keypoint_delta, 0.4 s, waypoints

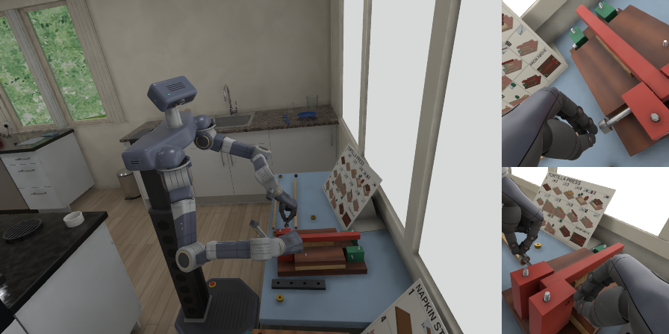R 53 762 839, 4 87 50, 90 -25 36, 0, tips 15 42 124, 23 51 125, 6 50 125, -10 41 60, -21 40 54. L 59 772 1025, -18 98 1, -98 -18 8, 0, tips 15 -41 124, 24 -50 126, 6 -50 125, -10 -40 65, -21 -39 58. Base. Camera 887, -6 43 90, 99 13 0

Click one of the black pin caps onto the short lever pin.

R500499500500501500500501500t500503499i499497499m500499500r500500500l500500500 L500500475t500497499i499502499m500502499r500499497l500499497 B500500500
